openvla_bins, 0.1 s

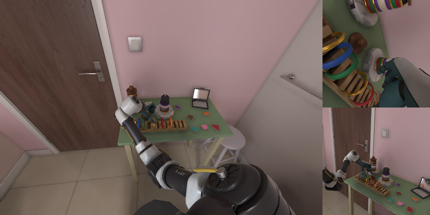R -49 58 760, 59 63 51, -9 -57 81, 56, tips 15 -2 125, 15 95 126, 6 43 74, -10 40 66, -22 39 59. Head -41 38. Camera 650, 4 -75 -66

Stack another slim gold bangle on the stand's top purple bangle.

127 133 134 128 128 128 127 128 132 129 128 124 129 128 128 127 128 128 126 129 128 127 128 128
